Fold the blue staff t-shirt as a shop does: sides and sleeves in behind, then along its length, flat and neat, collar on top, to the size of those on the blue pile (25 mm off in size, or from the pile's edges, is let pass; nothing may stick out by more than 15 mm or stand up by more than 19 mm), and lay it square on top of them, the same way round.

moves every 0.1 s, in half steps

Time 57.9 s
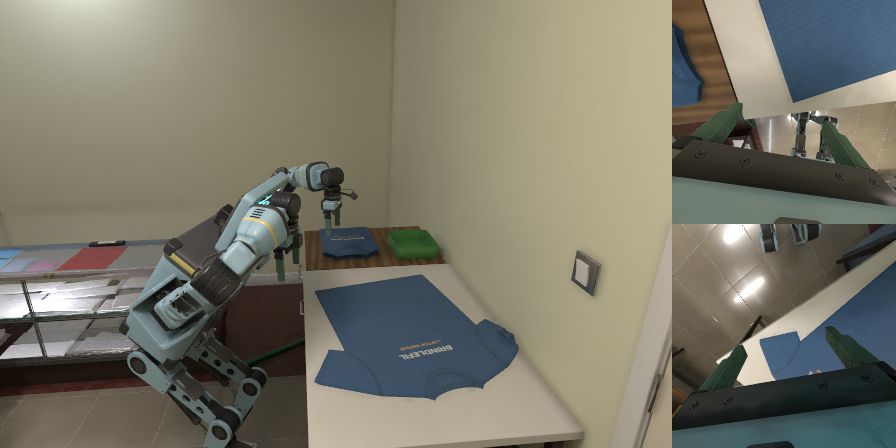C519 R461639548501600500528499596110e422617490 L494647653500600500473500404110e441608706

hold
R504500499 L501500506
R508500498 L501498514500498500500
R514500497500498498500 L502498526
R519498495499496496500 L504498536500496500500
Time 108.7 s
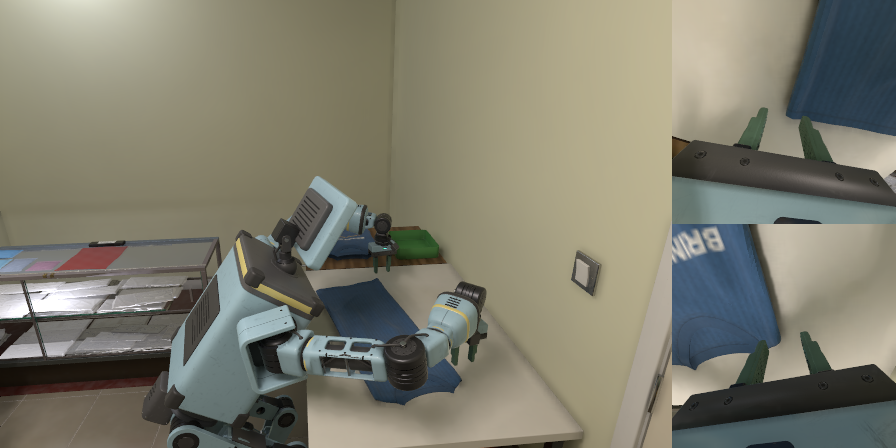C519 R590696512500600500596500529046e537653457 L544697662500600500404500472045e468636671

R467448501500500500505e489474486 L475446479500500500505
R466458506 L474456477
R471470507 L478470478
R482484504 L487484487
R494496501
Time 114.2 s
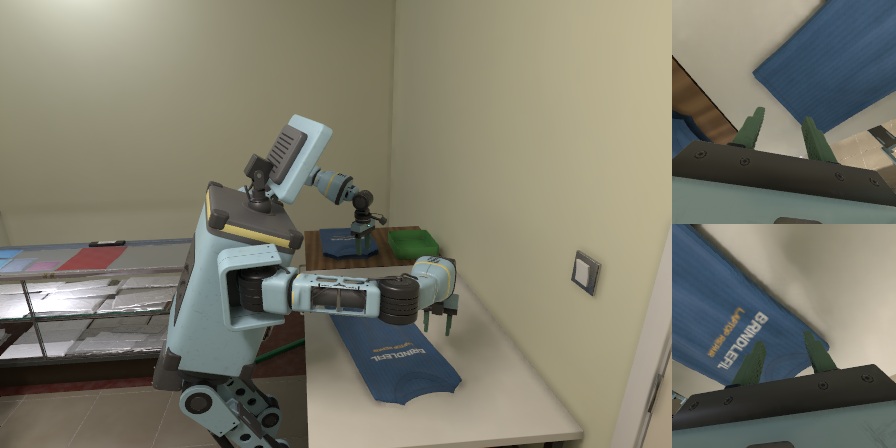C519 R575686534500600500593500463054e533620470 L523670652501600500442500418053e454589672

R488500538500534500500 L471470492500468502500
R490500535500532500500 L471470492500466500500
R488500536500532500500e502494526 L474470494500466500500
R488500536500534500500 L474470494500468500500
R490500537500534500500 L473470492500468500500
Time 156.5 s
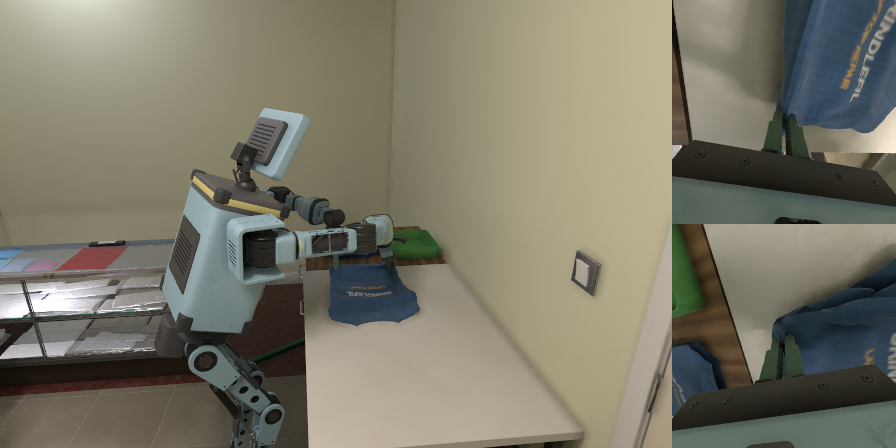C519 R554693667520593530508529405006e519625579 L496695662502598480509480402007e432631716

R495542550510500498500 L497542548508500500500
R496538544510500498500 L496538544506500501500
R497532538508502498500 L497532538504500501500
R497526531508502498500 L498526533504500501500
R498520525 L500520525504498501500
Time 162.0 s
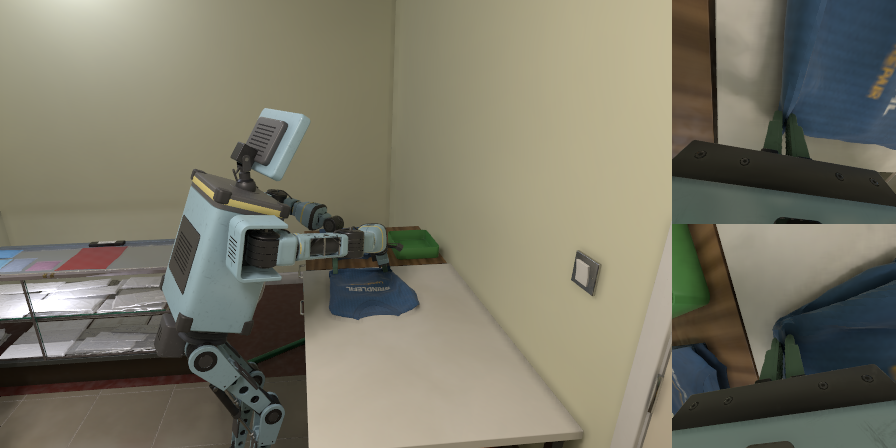C519 R552705680522590538508537407006e509635592 L495706675501599486508486401007e428635719

R500500500500500500512 L500500500500500500511
L500498500
R502498500502500500513 L500496500500500500515
R502494500 L500494500
R502492500500500500504 L500492500500500500504
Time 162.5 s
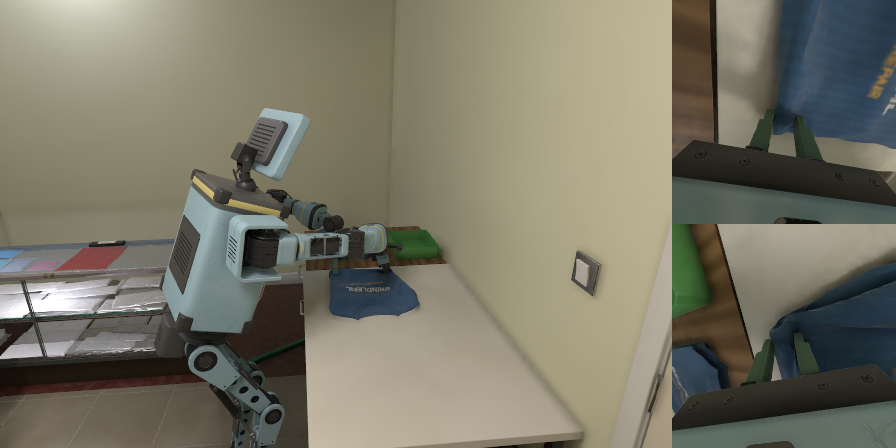C519 R552704680522589539508538408029e510635591 L495706675501599486508486401028e428635719

R500488500 L500490500
R500486500 L500486500
R501484498498498499500 L500484498500502500500
R501484496498494499500 L499482496502504500500
R501476494495492497500 L501476494502508500500
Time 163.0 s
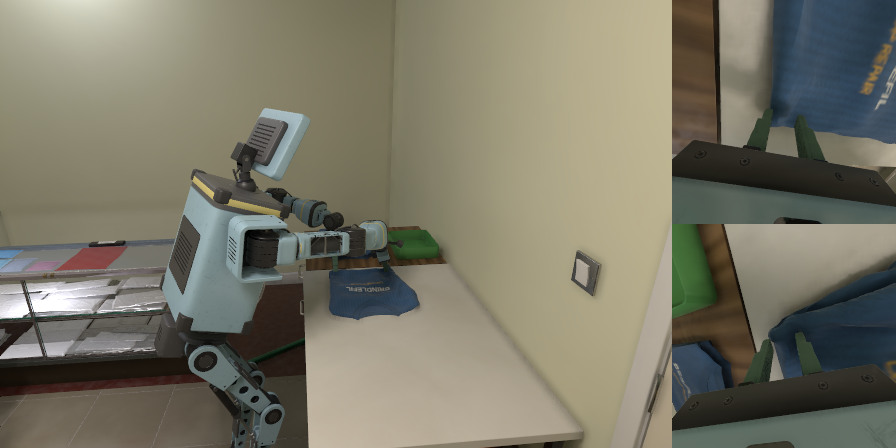C519 R553701680523590538510537407033e511633590 L495702675501599486507486401032e428633719

R502470491493490497503 L502468489502510500503
R504464489493488496500 L501460485502514500500e510474498
R507462484493486496500 L500458484502516500500e512472497
R508460480490482494500 L503460479503518497500
R506466474488480495500 L502466473503522497500
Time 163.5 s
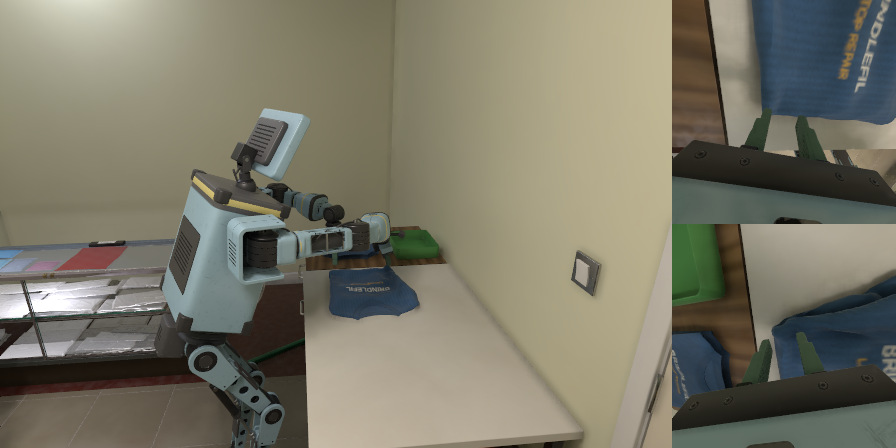C519 R554692677522591535521530407036e514626587 L495693672501599488496488401035e430627718

R507472470486476495500 L503472469503526497500
R508480465487472497500 L503480462502528500503
R509484461487472497500 L504482456502528500500
R510484455487472497503 L505484452501528498500
R511484450487472497500 L506486447501530498500
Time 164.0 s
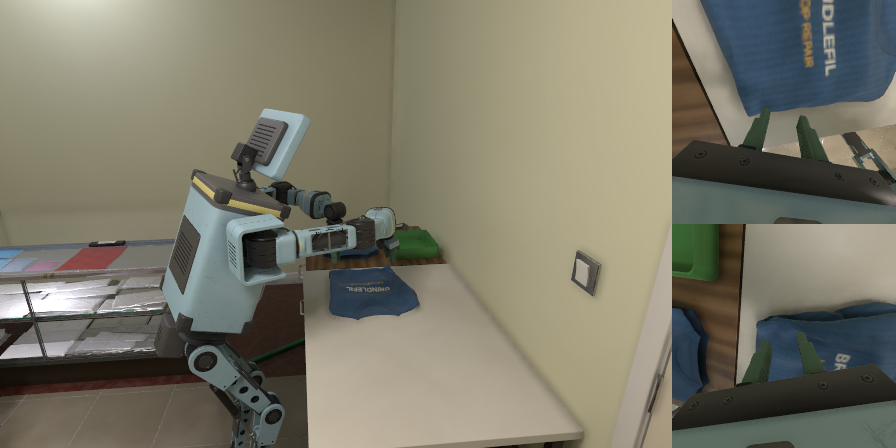C519 R556685668518594528544518412036e519622580 L496686662500600490471491405038e436624714

R512486446487472497500 L506488445503530497500
R511490444487472497500e516480461 L505488443503528497500e531488468
R511492444487472497500 L505490441501528498500e531488466
R513490441487472497500 L506490439501528498500
R511494440487472497500 L506494439501530498500
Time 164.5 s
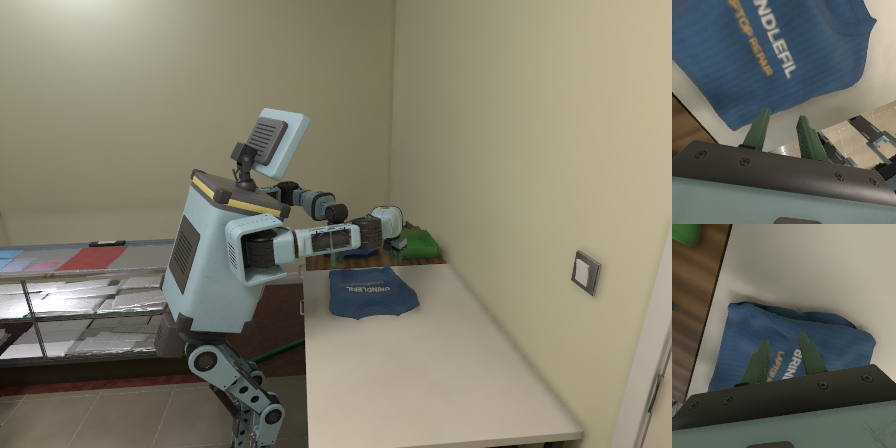C519 R559682651515597521568505427039e523617569 L498683645500600493444494417038e445622705

R513494441487472497500 L507494441501530498500
R513496441487472497500 L505496441501528498503
R513498443487472497500 L505498443501528498500
R514500445487472499503 L506498445501530498500
R512502448490470500500 L506502445502530500500
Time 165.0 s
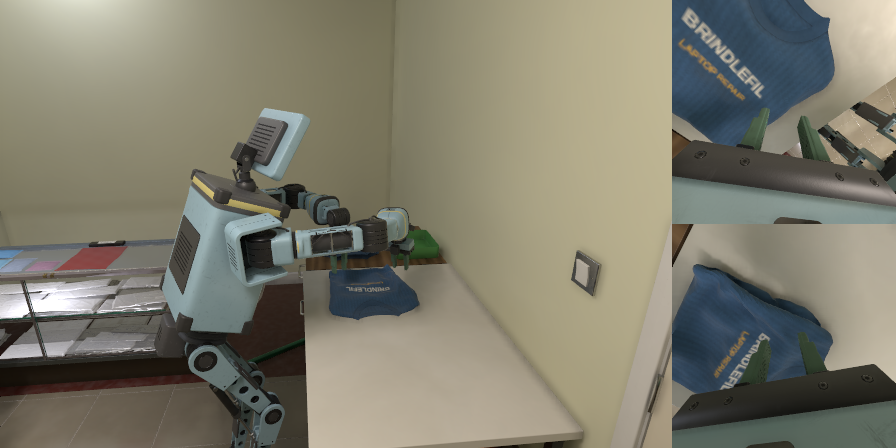C519 R563681636513598513585495448042e526615559 L499682629500600495423497436041e453622693

R511504450490470502500 L504506448502528500500
R511508452491470504500 L504510448502528500500e522498454
R511512452493470506500 L504512448502528500500
R511516452493470506500 L506514447502528500500
R511520450493470504500 L504520448502528500503
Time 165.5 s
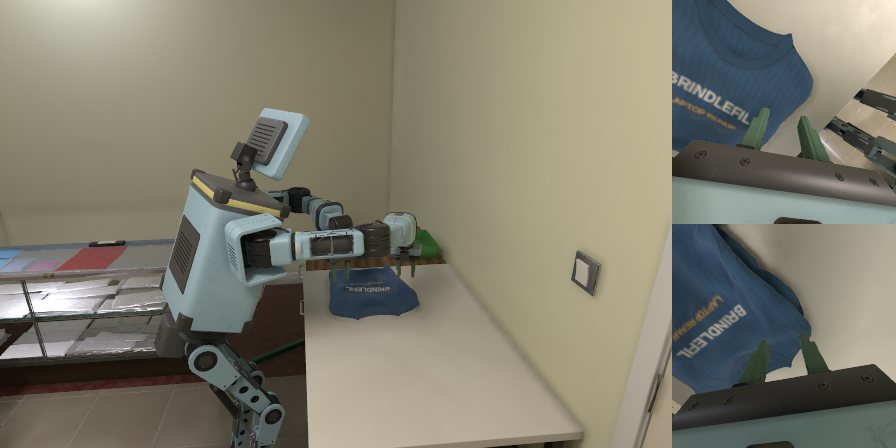C519 R566683623507599508597496474042e527616551 L501684615499600497409498458041e459623681

R512520454493472504500 L505522452501528498500
R510522456493472504503 L505522454501528498500
R511522460493474504500 L504520458502524500500
R510520465495478503500 L503520462502520500500
R508518471495482503500 L503518469502518500500
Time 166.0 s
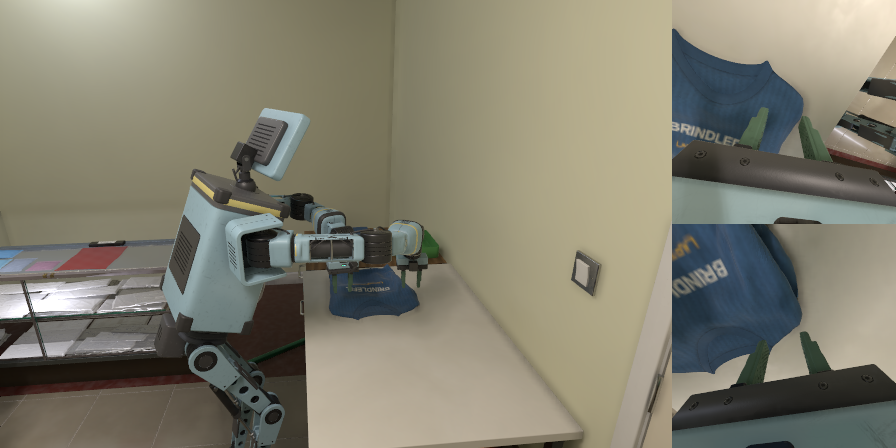C519 R569689611502600503600498499045e527619546 L502690603499600499402499481044e462626668

R505516476497486503500 L502514475502516500500
R504512483496488501500 L502512481500510498500
R503508487498492500500 L501510485500508498500
R503504493498496500500
L501500498
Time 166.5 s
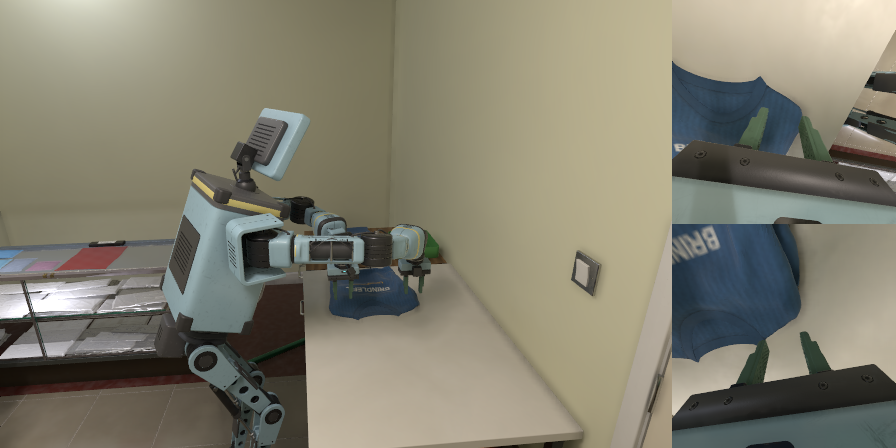C519 R570692607500600500600500509045e527621545 L503693598500600500400500491044e462628663

hold
hold
R503502503500496500500 L495502503500502500500
R506504507500494500500 L489504507500504500500
R509506510500492500500 L484506510500506500500
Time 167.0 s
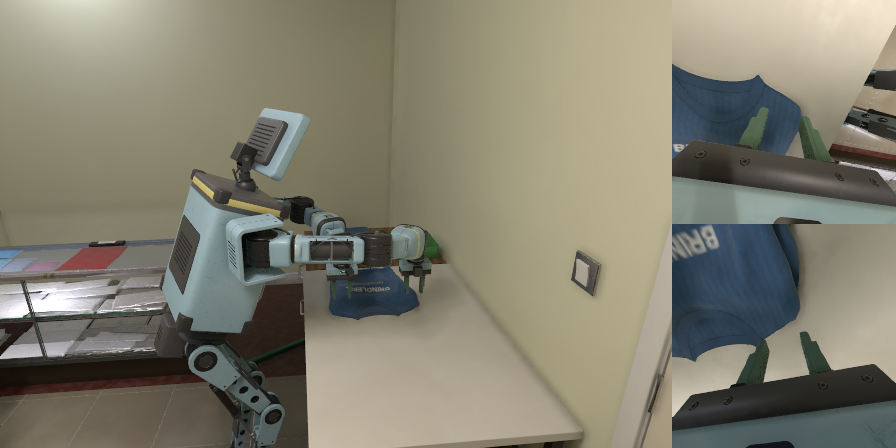C519 R570692607500600500599500511045e527621546 L502693599500600500400500492044e462628664

R511510512500490500497 L480510513500510500497e498496519
R514518515500486500500 L477518516500512500500
R514524515502484500497 L475524516500514500500
R511528514502482500500 L477532514500516500500
R511534510500482500500 L482536510500516500500
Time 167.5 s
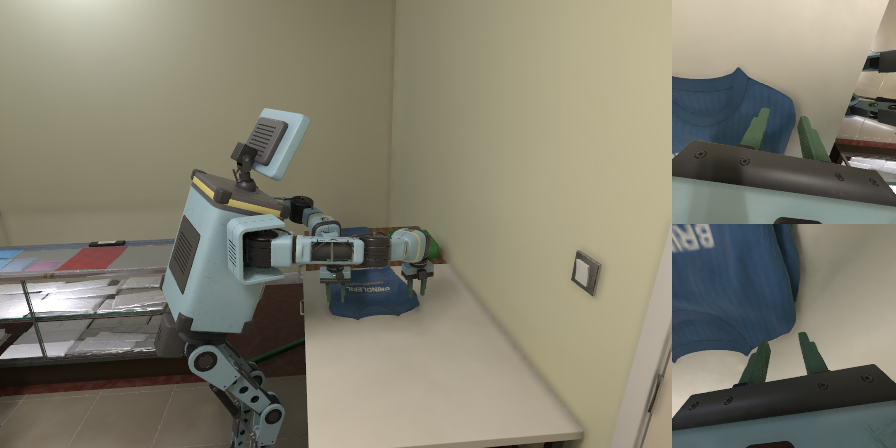C519 R574698611500600500597500526041e527625552 L495700603500600500400500505041e461630670

R506538507500484500500 L489538507500514500500
R503540503500488500500 L495540503500510500500
R502540501500492500500 L500540500
R500538500 L500538500
R500530500 L500532500
